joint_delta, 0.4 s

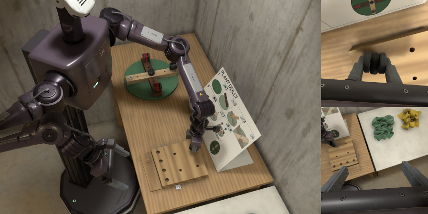R joints 80 114 -53 144 -62 15 -71, 391 -314 444, 60 24 -76, 41 -91 3, 110. L joints 72 15 -100 60 -68 -8 -27, 540 94 68, 0 0 -100, 31 -95 0, 38. Torso joints 871. Base. Camera 650 -731 1393, -21 58 -79, 93 37 3

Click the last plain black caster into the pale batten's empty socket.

R500499501501499500502500 L521597538644473503528463 B500500500
